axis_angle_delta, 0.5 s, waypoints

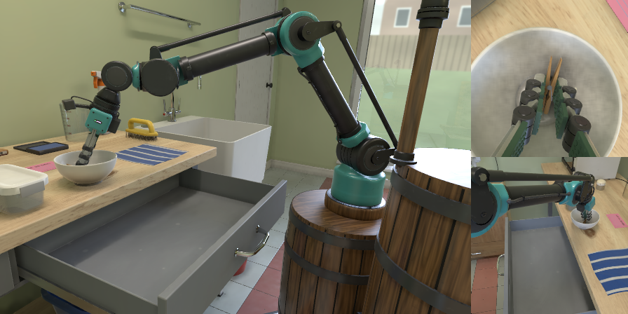R 269 816 197, 3 41 -91, 100 -7 0, 11. Camera -598 694 465, 91 -32 -28, -32 -95 5

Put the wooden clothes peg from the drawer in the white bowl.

position: 0.0 0.0 -0.1; gripper: 2.8
